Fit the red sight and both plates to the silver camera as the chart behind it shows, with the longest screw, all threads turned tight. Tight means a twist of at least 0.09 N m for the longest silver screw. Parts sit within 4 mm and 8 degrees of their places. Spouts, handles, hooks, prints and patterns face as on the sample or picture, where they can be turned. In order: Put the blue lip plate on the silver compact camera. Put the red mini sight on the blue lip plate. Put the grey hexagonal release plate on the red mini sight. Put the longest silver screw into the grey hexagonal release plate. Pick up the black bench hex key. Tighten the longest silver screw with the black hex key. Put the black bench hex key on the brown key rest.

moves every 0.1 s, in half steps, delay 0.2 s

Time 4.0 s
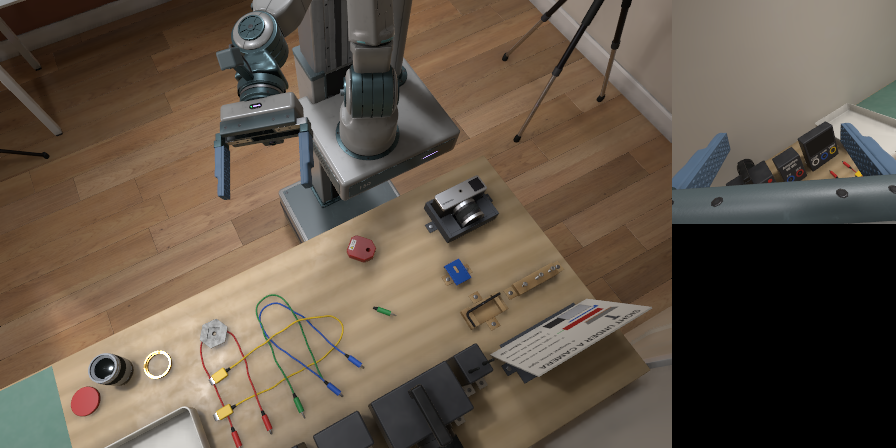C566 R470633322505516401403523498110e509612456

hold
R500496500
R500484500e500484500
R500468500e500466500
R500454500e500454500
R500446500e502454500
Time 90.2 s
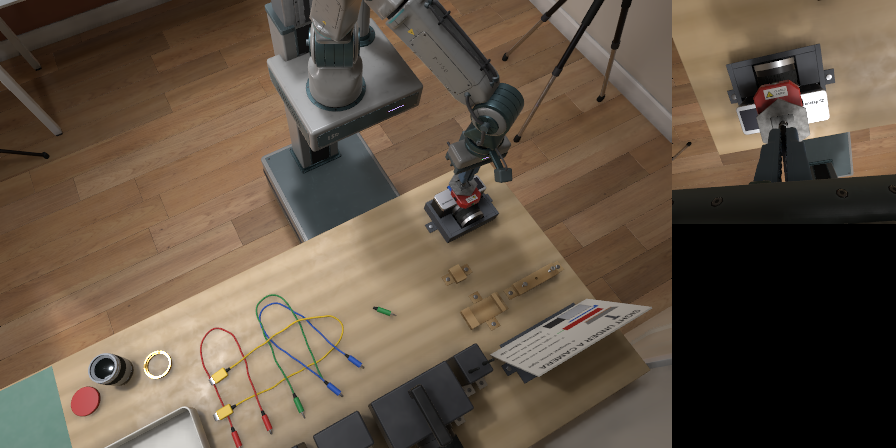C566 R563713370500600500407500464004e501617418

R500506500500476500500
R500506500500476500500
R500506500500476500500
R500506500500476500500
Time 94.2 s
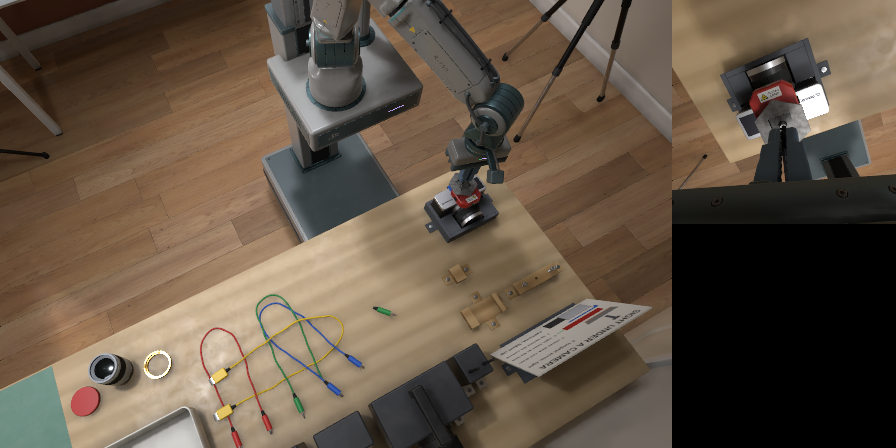C566 R563713370500600500402500480004e502616419

R502506500500476500500
R500506500500476498500
R500506500500476500500
R502506500500476500500
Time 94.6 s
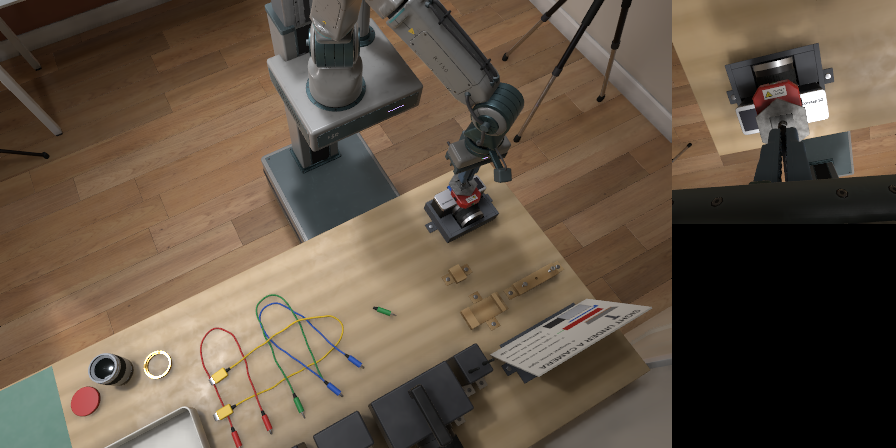C566 R563713370499600500406499465004e501617419

R502506500500476500500
R502506500502476498500
R500506500502476498500
R502506500500476500500
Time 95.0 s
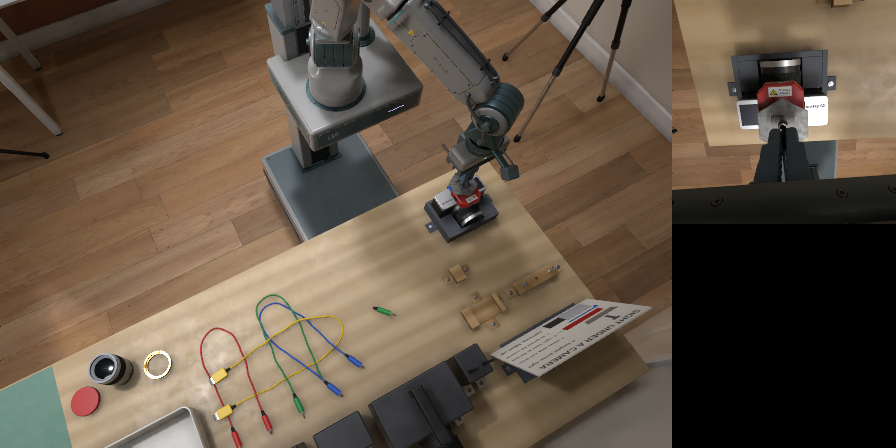C566 R563713370499600500413499450004e500617418

R502506500500476500500
R502506500500476500500
R500504498500482500500
R498502500500488500500
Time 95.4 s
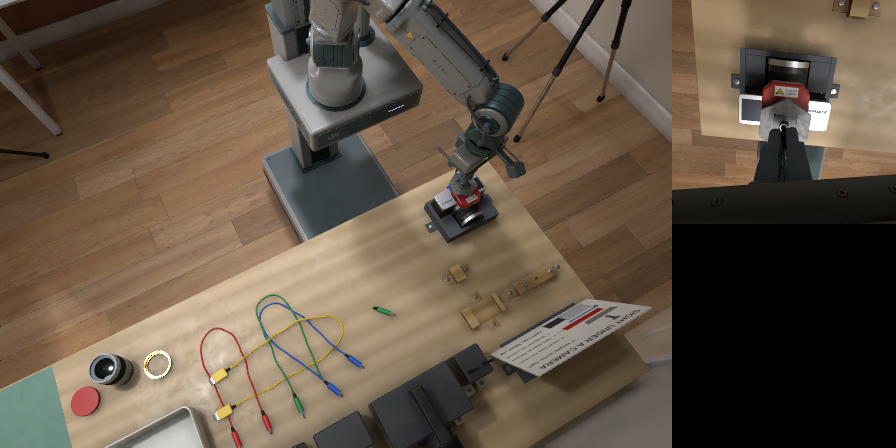C566 R564714370500600500422500437004e499618417

hold
hold
R500500500500514500500
R500500500500534500500
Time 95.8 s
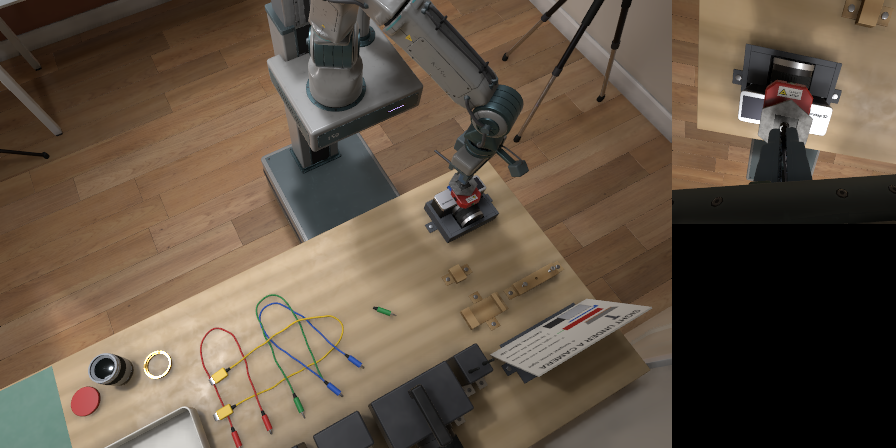C566 R564714370500600500427500432004e499618416

R500500500500564500500
R500502498500588502500
R498502498502604502500
R498502498502610502500
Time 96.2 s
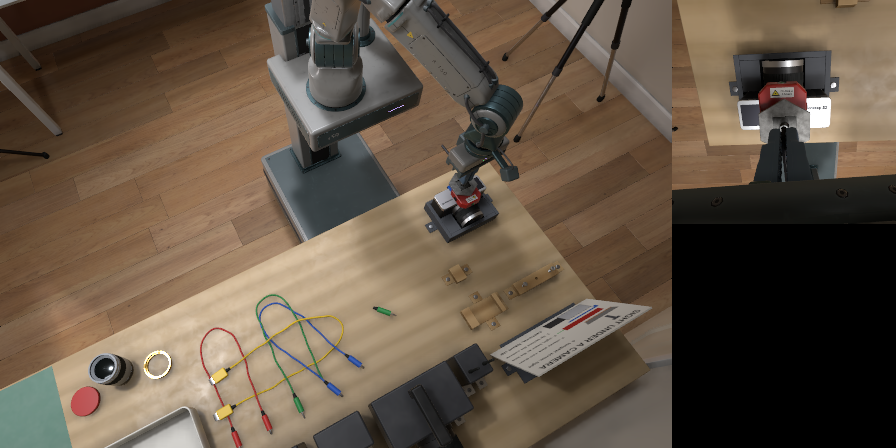C566 R564714370500600500409500458004e500617417

R498502498500614502500
R498502498500614502500
R498502498502614502500
R498502498502614502500
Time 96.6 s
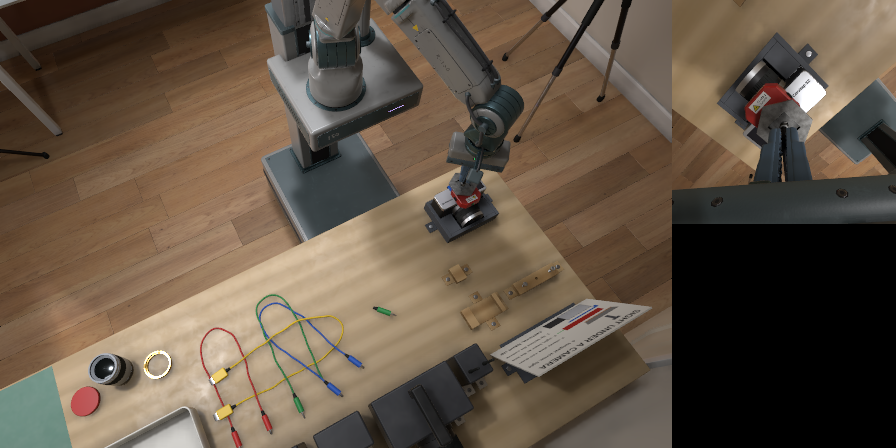C566 R564714371500600500406500534004e504616421

R498502498502614502500
R498502498500614502500
R496502499500614502500
R496502499502614502500
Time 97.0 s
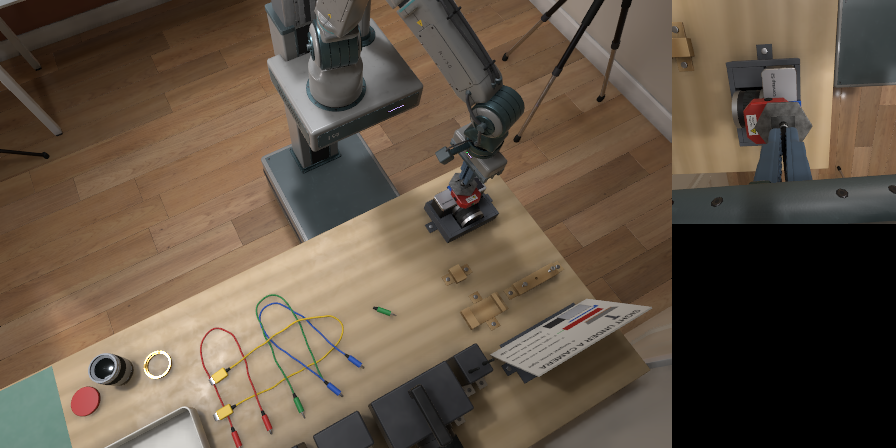C566 R564714370501600500460500592004e508615424

R496504499502614502500
R496504499502614502500
R496504499503614504500
R496504499502614502500
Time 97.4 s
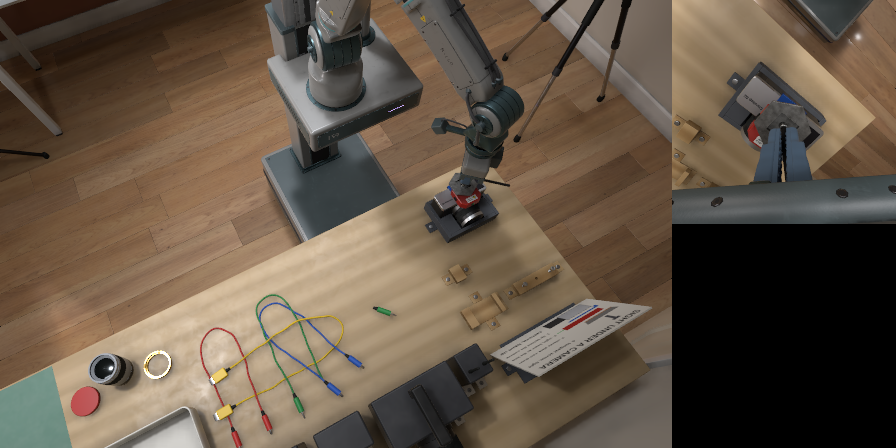C566 R564714370501600500539500592004e511614427

R496504501502614502500
R496504501500612502500
R496504501502610502500e507500503
R496504501502602502500
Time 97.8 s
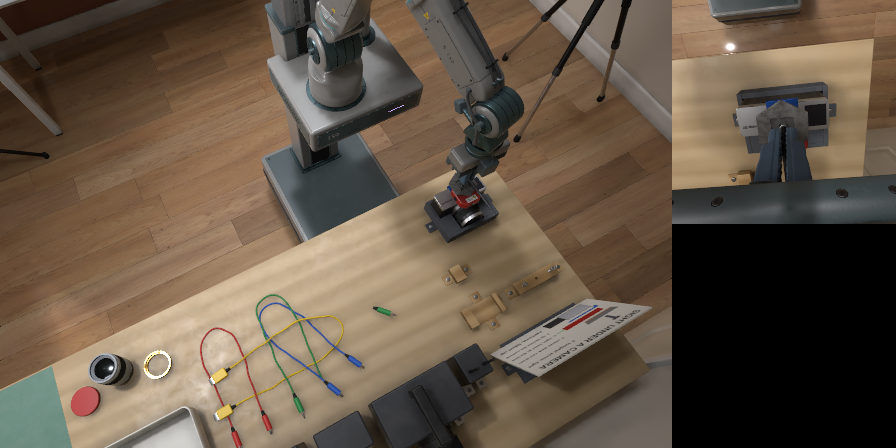C566 R564714370501600500594499535004e513614429

R496504501502578502500
R498504500500552502500
R498504500500526502500
hold
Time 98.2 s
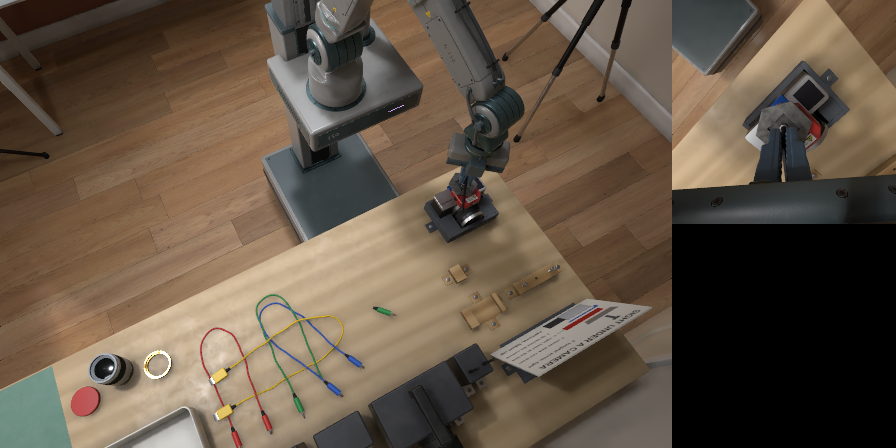C566 R564714370501600500596499473004e515614430

hold
R498500500500496500500
R498496500500488500500
R498494500500458500500
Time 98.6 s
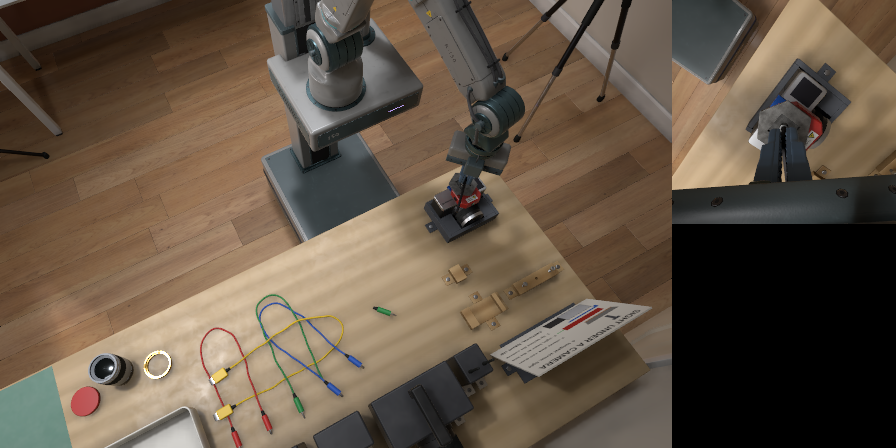C566 R564714370500600500594500465004e515614430

R498494500500428500500
R498496500498404500500
R498498500498394502500
R500500500498388500500
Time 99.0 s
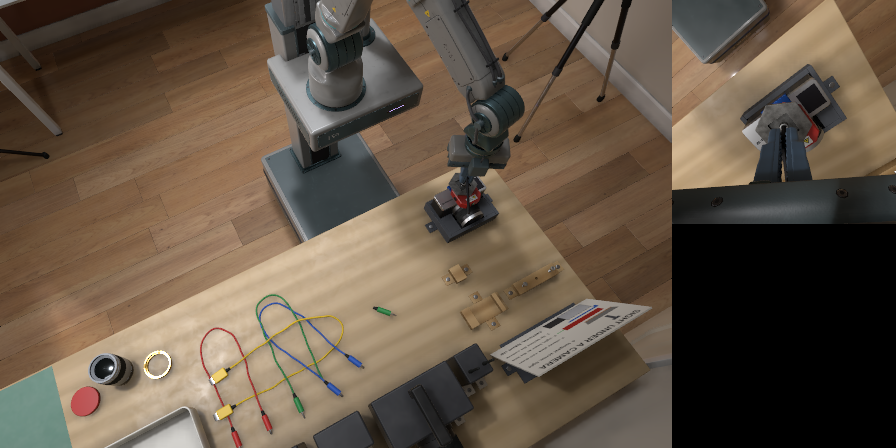C566 R564713370501600500600499500004e514614430

R502500500500388500500
R500498500500388500500
R500498500498388500500
R500500500498386498500
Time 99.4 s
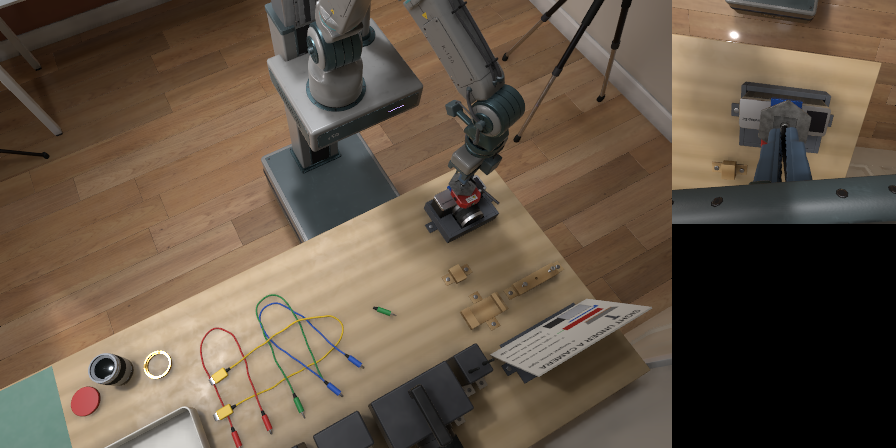C566 R564713370500600500571500571004e512614428

R500500502498386498500
R500500500500388500500
R500498500498388500500
R500498500498388500500
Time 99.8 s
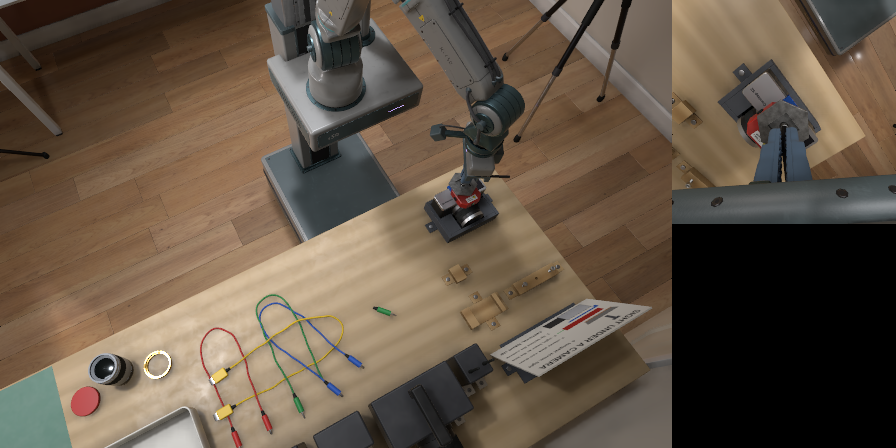C566 R564713370500600500498500600004e510614427

R498498502498388498500
R500500500500390500500
R500502500500398500500
R500504500500428500500
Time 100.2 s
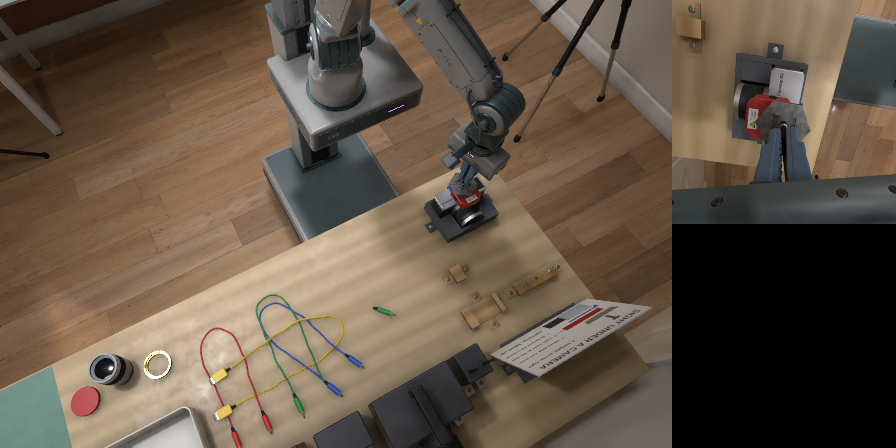C566 R564713370500600500427500568004e507615424

R500506500500458498500
R500506500
R500508500500494500500
hold
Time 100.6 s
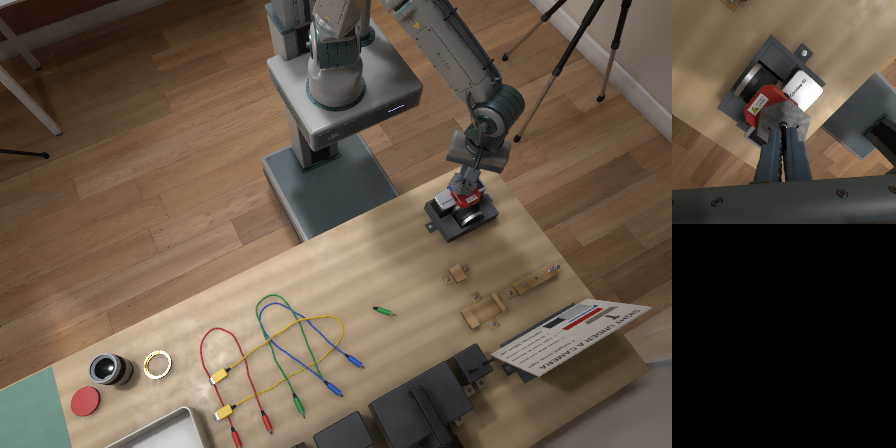C566 R564713370500600500404500529004e505616422

hold
R500506500500504500500
R500502500500508500500
R500500500500520500500
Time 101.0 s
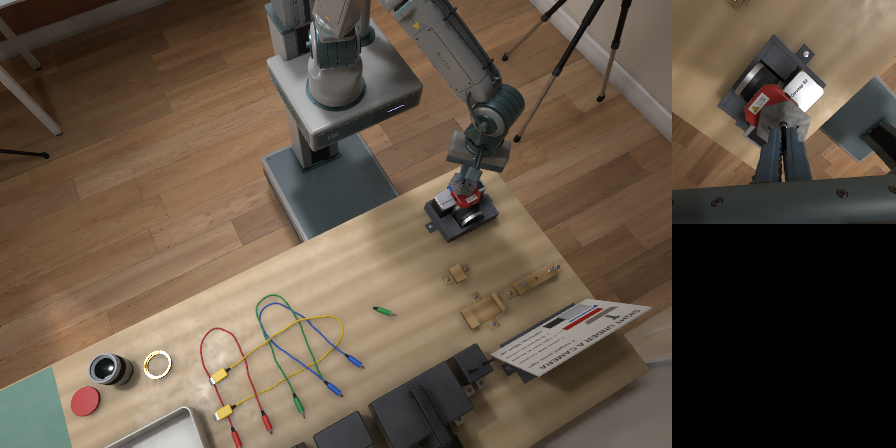C566 R564713370500600500404500528004e505615422

R500500500500532500500
R500500500500532500500
R500502500502524500500
R500504500502506500500
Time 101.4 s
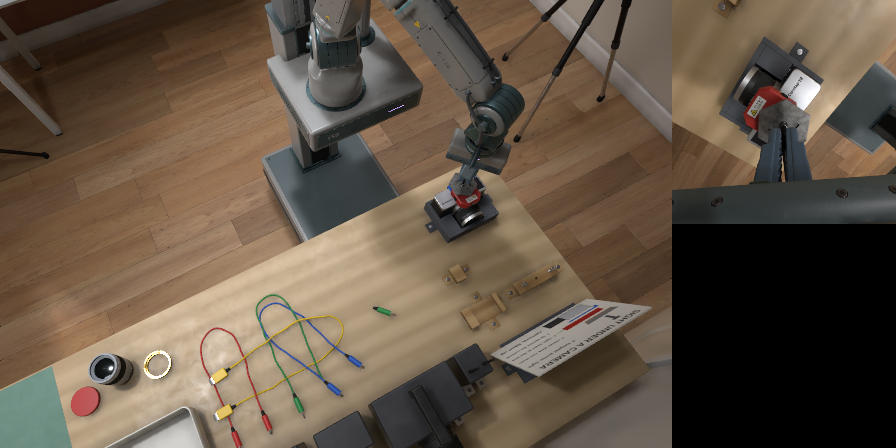C566 R564713370500600500410500543004e505615423

R500504500500490500500
R500504500500482500500
R500504500500478500500
R500504500500478500500
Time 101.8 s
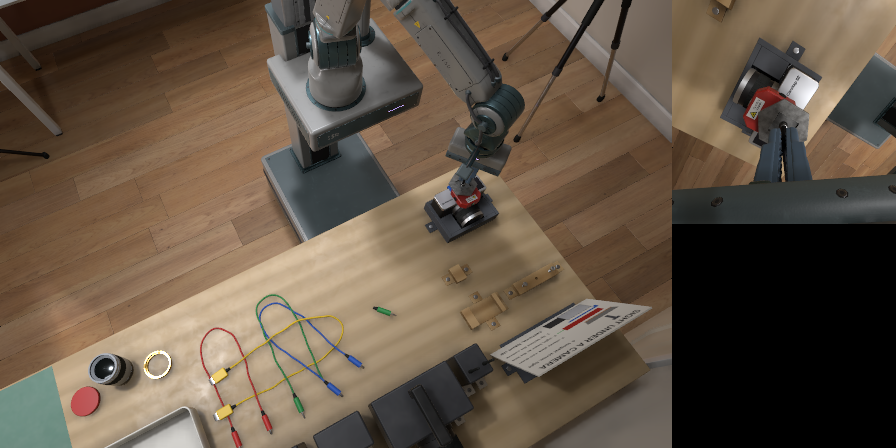C566 R564713370500600500410500544004e506615423

R500506500500478500500
R500506500500476500500
R500506500500476500500
R500506500500476500500
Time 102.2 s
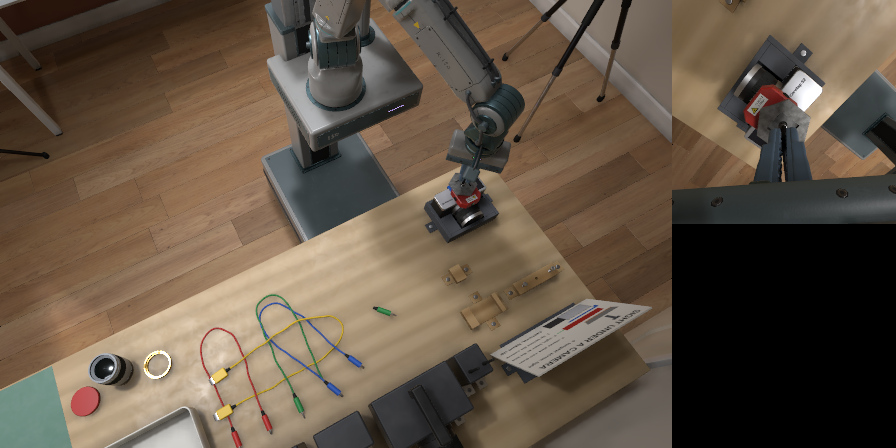C566 R564713370500600500405500530004e505615422

R502506500500478500500
R502506500500478500500
R502506500500480498500
R500508500500484498500
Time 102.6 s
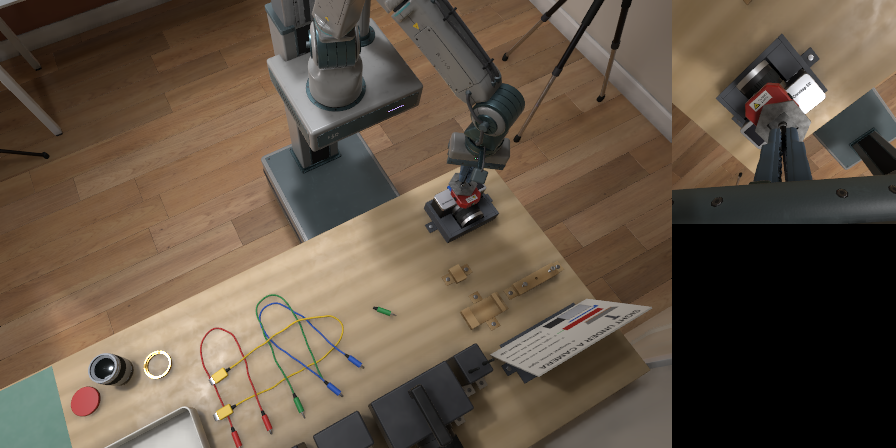C566 R563713370499600500401499515004e505616422

R500508500500490500500
hold
R500508500502498500500
hold
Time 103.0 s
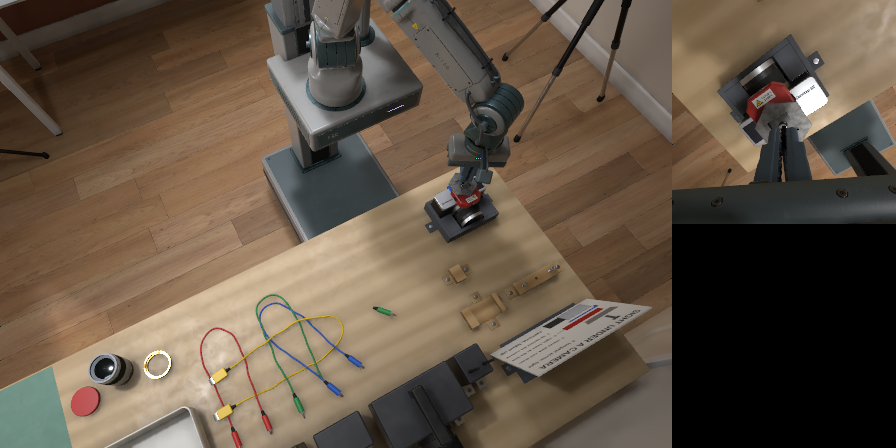C566 R563713370500600499400500505004e504616421

hold
R500506500
R500502500500506500500
R500500500500520500500
R500498500500536500500
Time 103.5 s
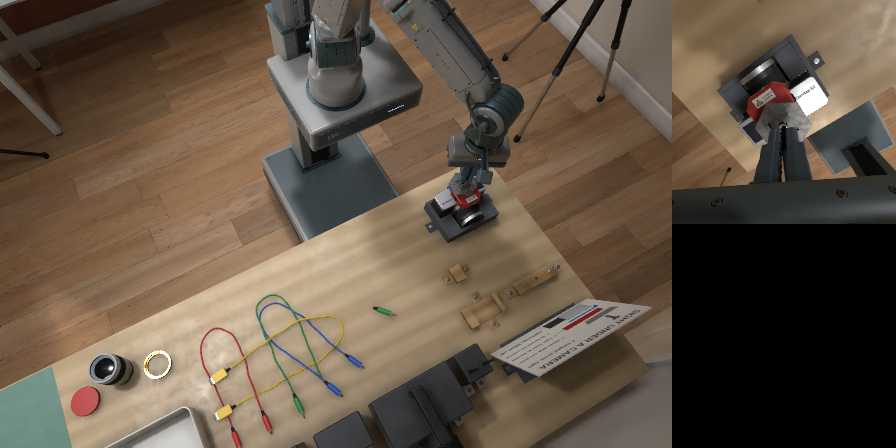C566 R563713370500600500400500505004e504616421

R502498500502548500500
R502498500502554500500
R500500500500556502500
R500500500500556502500
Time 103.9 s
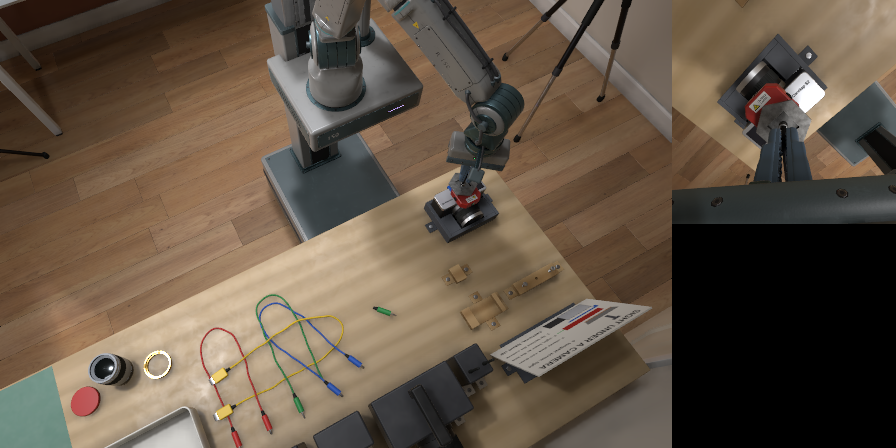C566 R564713370500600500404500527004e505615422

R500500500500556500500
R500500500502556500500
R498500500502554500500
R500502500500550500500
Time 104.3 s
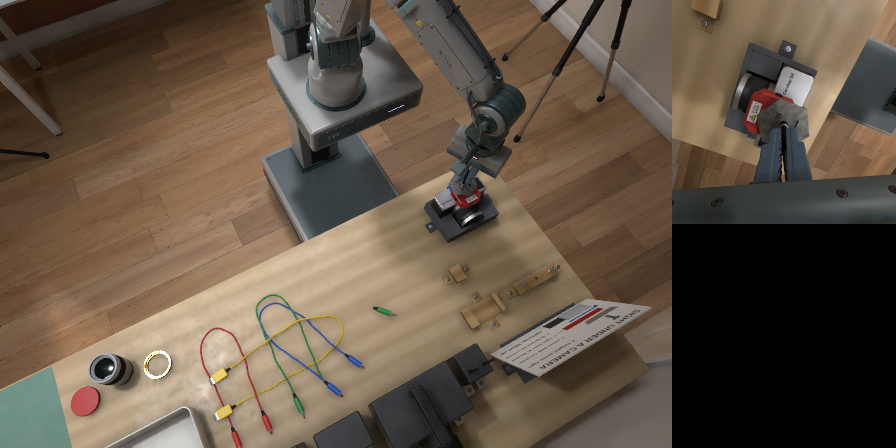C566 R564713370500600500422500563004e507615424

R500504500500534500500
R500504500
R500506500500496500500
R500506500500484500500
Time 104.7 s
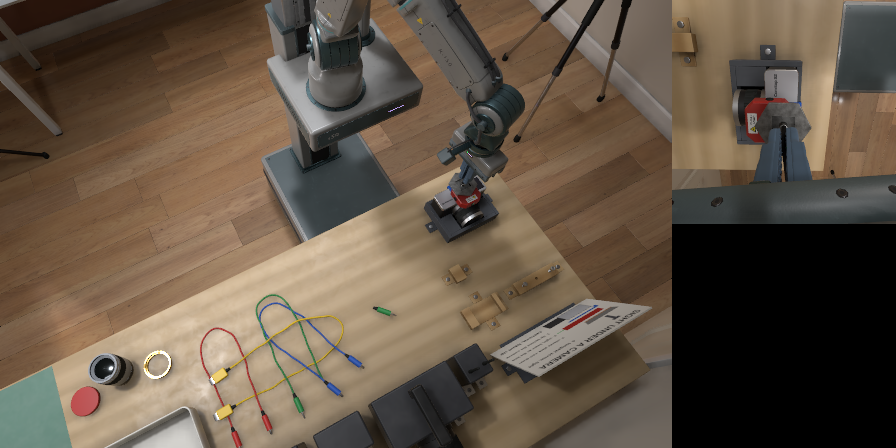C566 R564713370500600500447500585004e508615425

R500506500500478500500
R500506500500476500500
R500506500500476500500
R500506498500476500500
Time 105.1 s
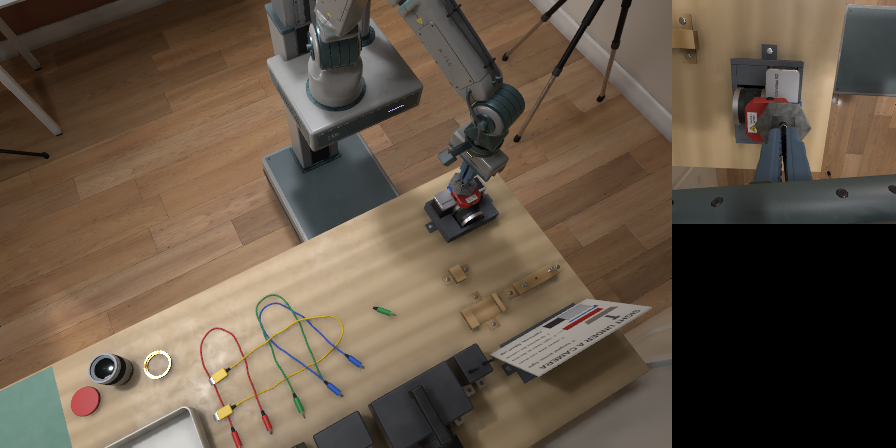C566 R564713370500600500441500581004e508615425

R500506498500476500500
R500506498500476500500
R500506500500476500500
R500506500500476500500e490504489
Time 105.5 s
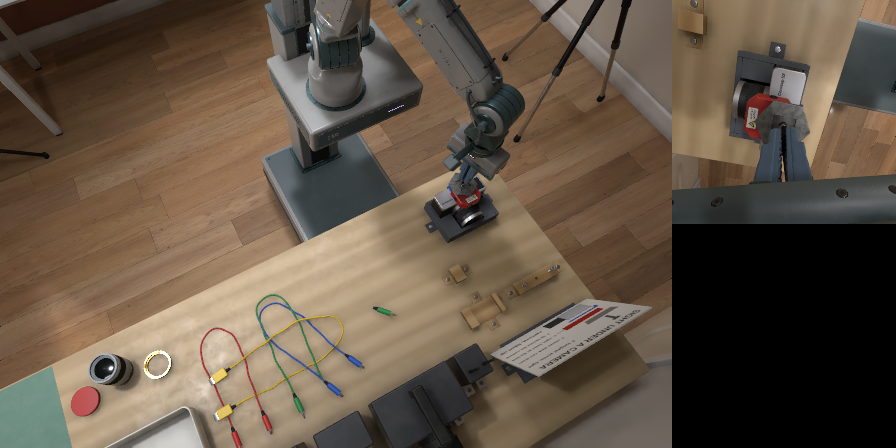C566 R564713370500600500429500571004e507615424

R500506500500476500500
R500506500500476500500
R500506500500476500500
R500506500500476500500
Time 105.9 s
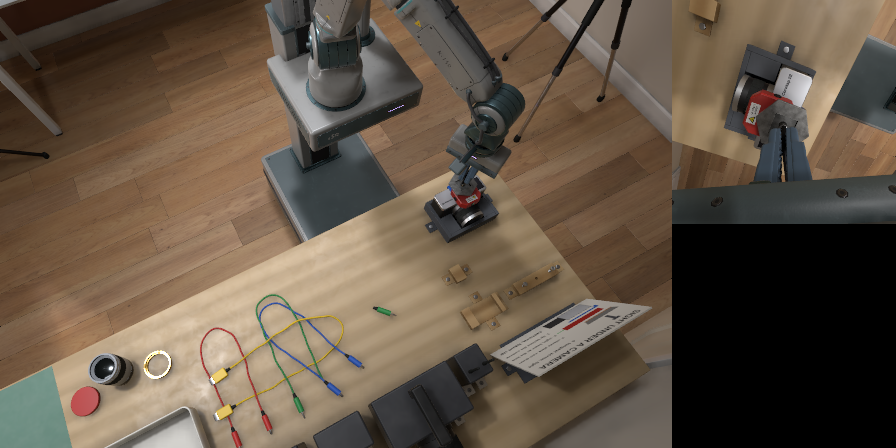C566 R564713370500600500419500559004e506615423

R500506500502474500500
R500506500502474500500
R500506500500476500500
R500506500500476498500
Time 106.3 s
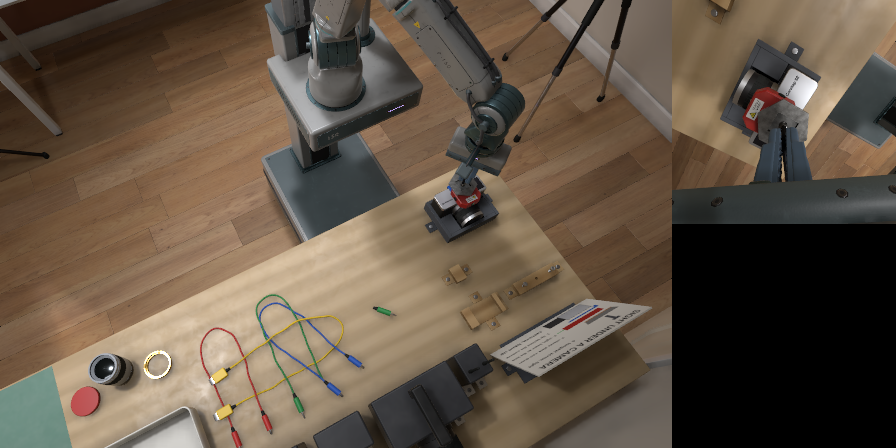C566 R564713370500600500411500545004e505616422

R500506500500476498500
R500506500500476500500
R500506500500476500500
R500506500500476500500
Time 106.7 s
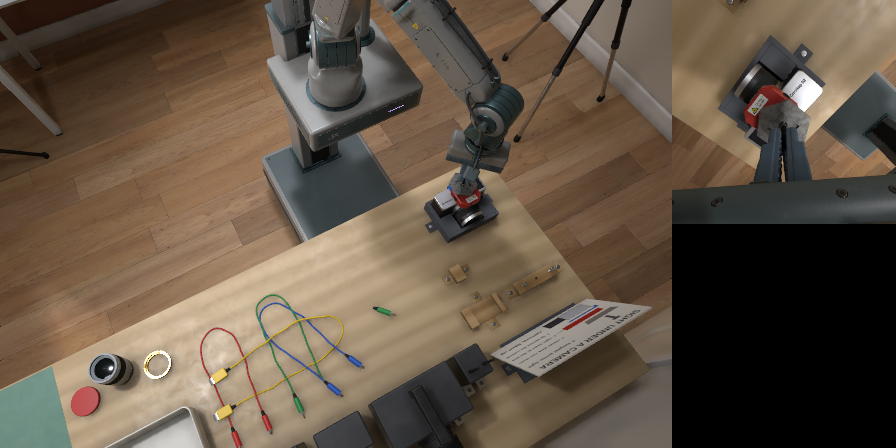C566 R563713370500600500405500530004e504616422

R500506500502476500500
R500506500500476500500
R502506500500476500500
R500506500500476500500
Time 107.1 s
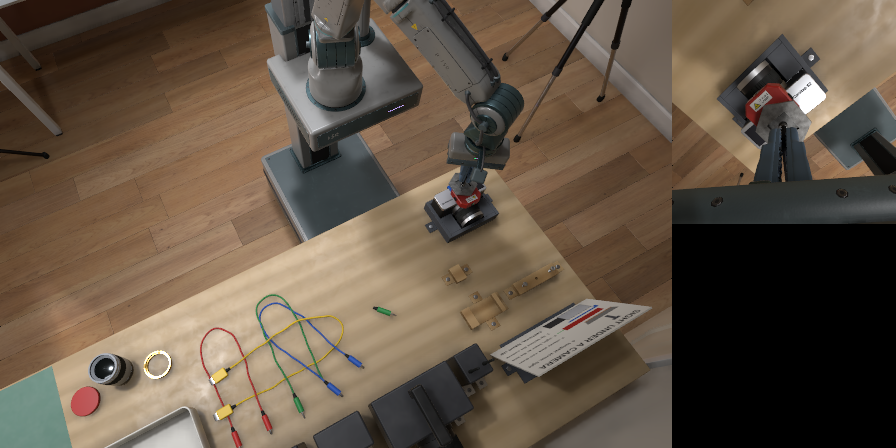C566 R563713370500600500401500515004e504616421

R502508500502482500500
R500508500502488500500
R500508500500494500500
hold
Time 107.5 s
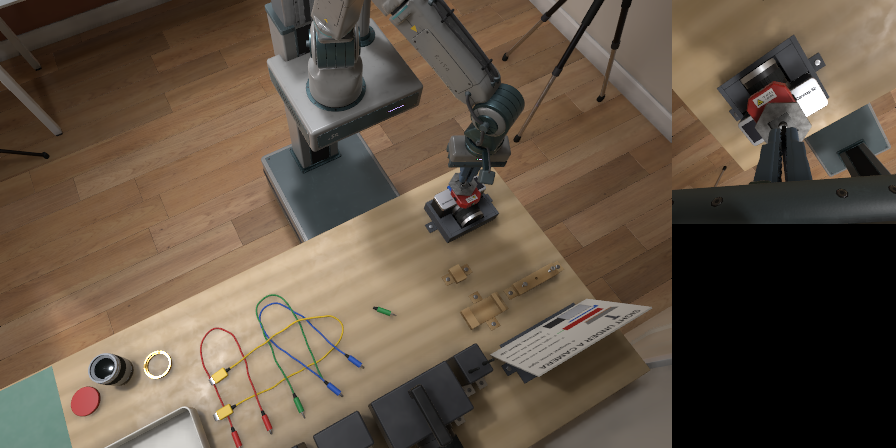C566 R563713370500600500400500500004e503616420

hold
R500506500502500500500
R500502500502504500500
R500500500500518500500
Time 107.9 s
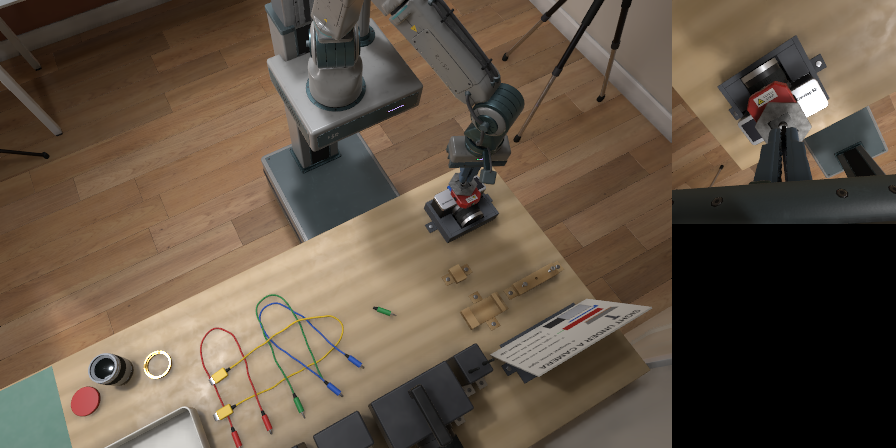C566 R563713370500600500400500498004e503616420

R500498500500532500500
R500498500500544500500
R502500500502550500500
R500500500502554500500
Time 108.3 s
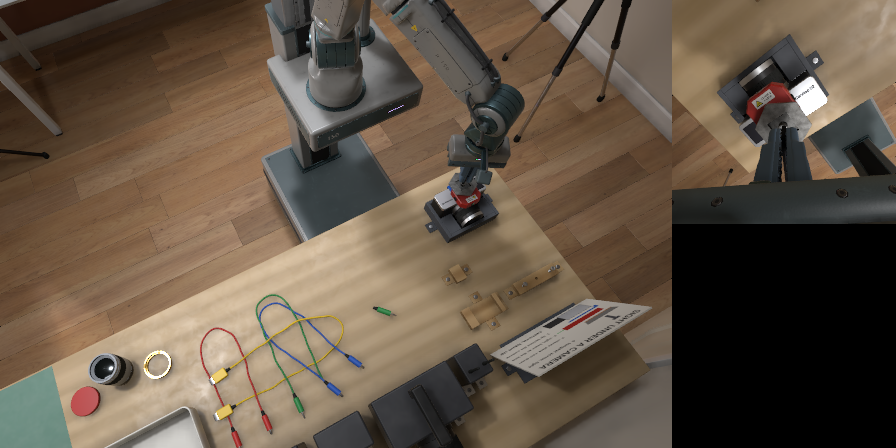C566 R563713370500600500401500511004e503616421

R500500500500554500500
R498500500500554502500
R500500500500554502500
R502500500500556500500
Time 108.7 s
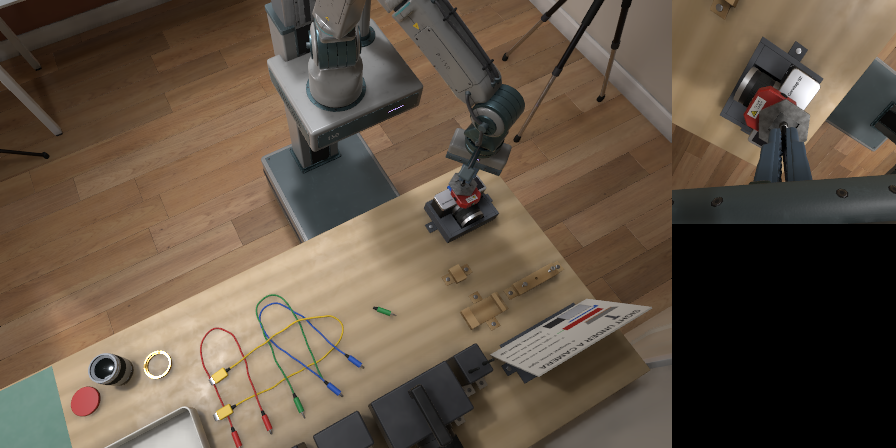C566 R564713370500600500411500546004e505615422

R500500500500554500500
R498502500500546500500
R500502500502536500500
R500504500
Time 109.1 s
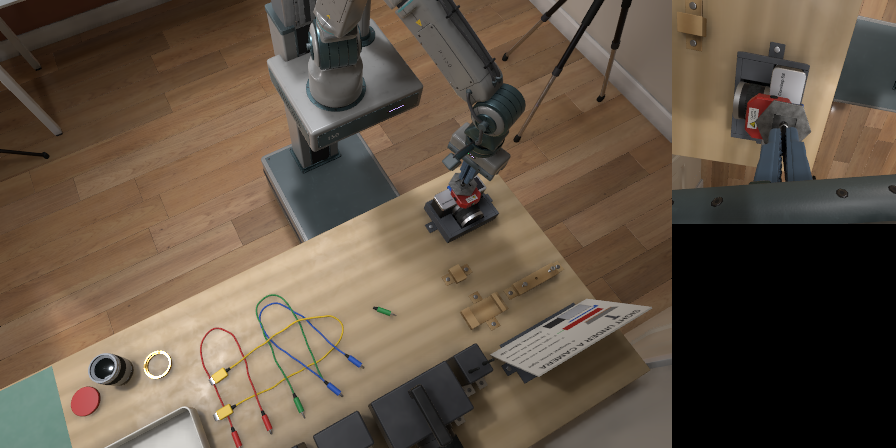C566 R564713370500600500436500577004e507615424

R500506500500498500500
R500506500500484500500
R500506500500478500500
R500506500500478500500
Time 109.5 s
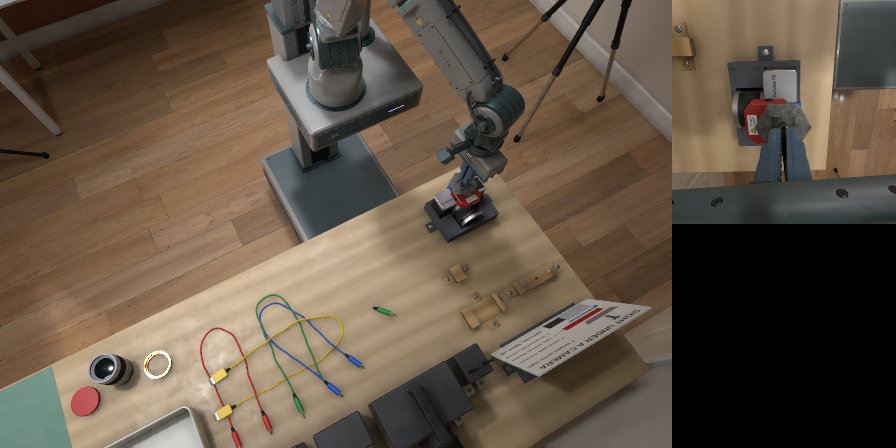C566 R564713370500600500447500585004e507615424

R500506500500478500500
R500506500500476500500
R500506500500476500500
R500506500500476500500
